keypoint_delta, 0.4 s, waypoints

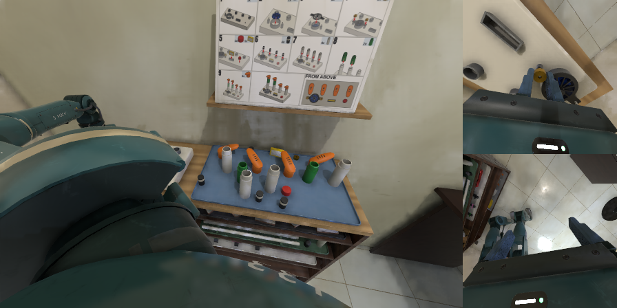R 427 269 -194, 0 100 0, 65 0 -76, 110. L -475 430 484, 0 100 -1, -95 0 -32, 25. Base. Head 49 41. Camera 526, 0 66 75, 100 0 0

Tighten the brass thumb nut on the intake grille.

R500500500 L500500501511500503492500496 B500500500 E499500
